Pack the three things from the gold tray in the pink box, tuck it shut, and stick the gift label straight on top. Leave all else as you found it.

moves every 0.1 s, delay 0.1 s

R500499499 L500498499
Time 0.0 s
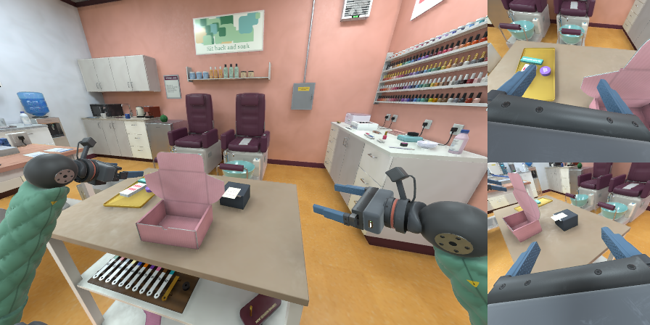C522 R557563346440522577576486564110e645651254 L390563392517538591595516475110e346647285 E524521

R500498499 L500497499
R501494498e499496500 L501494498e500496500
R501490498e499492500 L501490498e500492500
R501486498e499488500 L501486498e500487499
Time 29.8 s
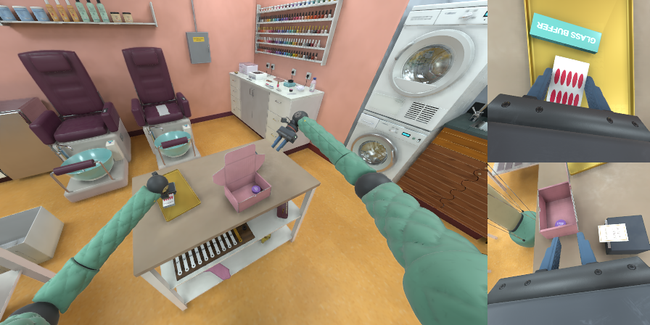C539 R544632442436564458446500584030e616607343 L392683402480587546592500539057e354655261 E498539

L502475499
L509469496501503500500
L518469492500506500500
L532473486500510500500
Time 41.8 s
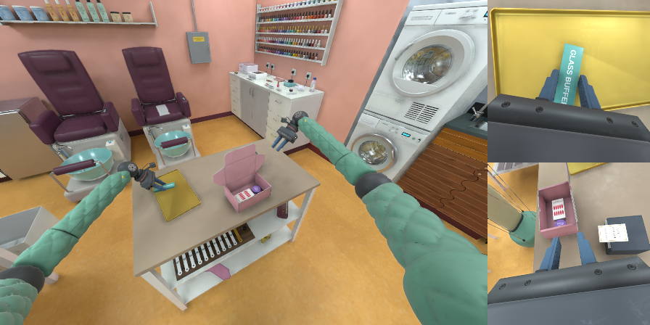C539 R545632442436564458446500584030e616607343 L382683416554582521537500407036e343635277 E498539

hold
L501498499500500500497
hold
hold
L501486499
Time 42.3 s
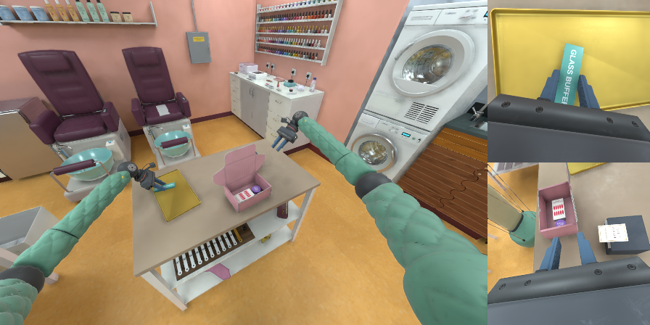C539 R545632442436564458446500584030e616607343 L382683416554582521537500407033e343635278 E498539

L502473498
L510468491
L521471482500499500500
L531477474e497503489
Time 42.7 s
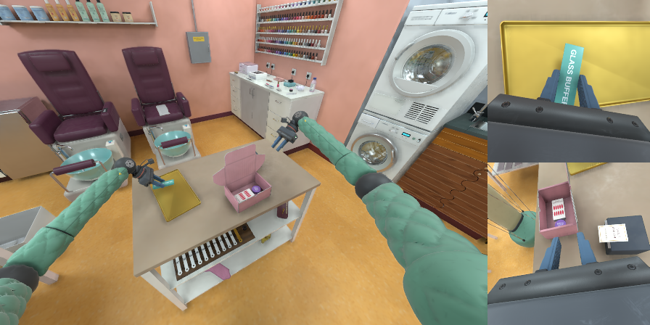C539 R545632442436564458446500584030e616607343 L385674414554582521537500407033e339632275 E498539

L539482468500498500500e498507486
L543487466e500508486
L543486467500499500500
L545484468500499500500
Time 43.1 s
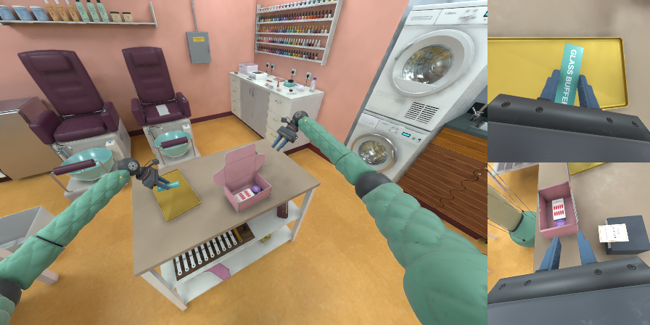C539 R545632442436564458446500584030e616607343 L401666401553582522539500408033e336633266 E498539

L545484470500498500500
L547484471
L548483473500499499500
L549482475500499499500e514514508
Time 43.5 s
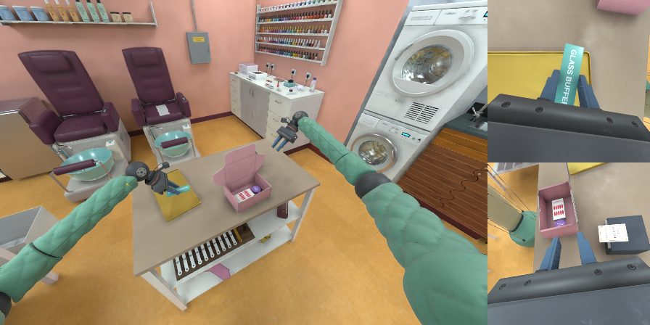C539 R545632442436564458446500584030e616607343 L420660389552582524541501409033e336635263 E498539

L550483478500498500500
L552484482
L553485485500498500500
L555487489
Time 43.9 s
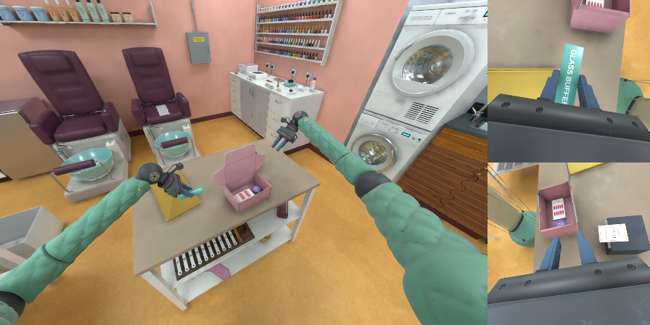C539 R544632443436564458446500584030e616607344 L442654380551582525544501410033e343641268 E498539

L556490493500498499500e536523528
L556493498500498499500e541524530
L556498502500498500500
L555501508500497500500
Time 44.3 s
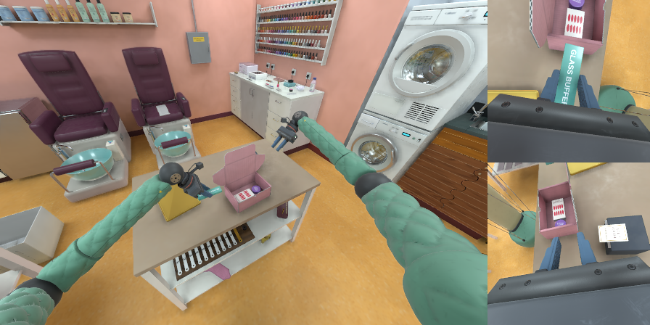C539 R544632442436564458446500584030e616607343 L465651378551582527547500411033e358650280 E498539

L554505512500497500500
L551508517500497500500
L550510521500497500500e550515529
L546512526500497500500
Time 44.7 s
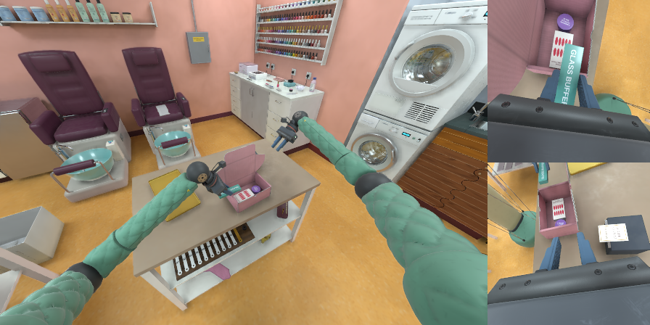C539 R544632442436564458446500584030e615607343 L488654385549582529550500414033e376656292 E498539

L543513528501497500500
L534511526
L525509522500498499500
L512504512
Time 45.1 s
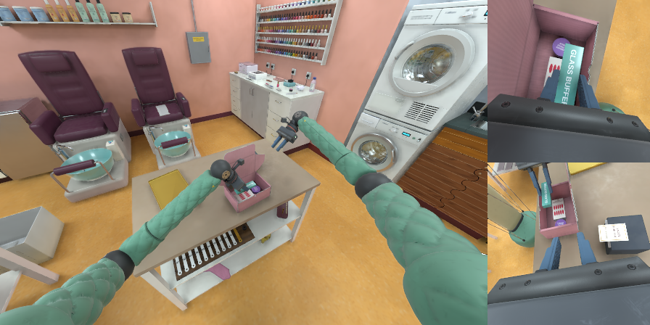C539 R544632442436564458446500584030e615607343 L505660396548582530553500415033e391659301 E498539

hold
L498498499501500500500
hold
L498500499
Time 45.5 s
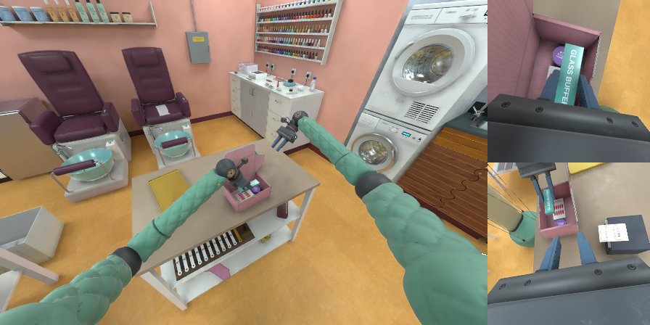C539 R544632442436564458446500584030e615607343 L507660398548582531554500416033e393659301 E498539

L497508502
L495516505
L494522506
L493524506501500500500e504505495
